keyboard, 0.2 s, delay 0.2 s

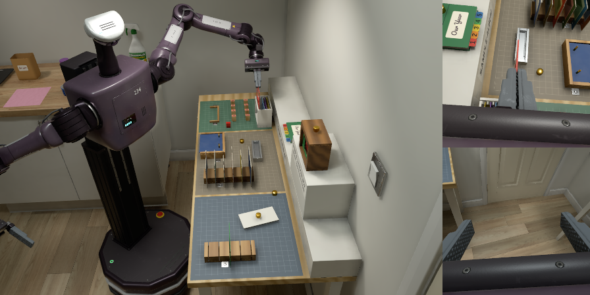R -587 799 597, 81 46 -36, -27 -25 -93, 110. L 127 838 1531, 1 67 -74, -100 0 -2, 1. Base. Camera 1879, -3 61 79, 100 5 0

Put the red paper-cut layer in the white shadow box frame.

L> d7 f15 w20 x1
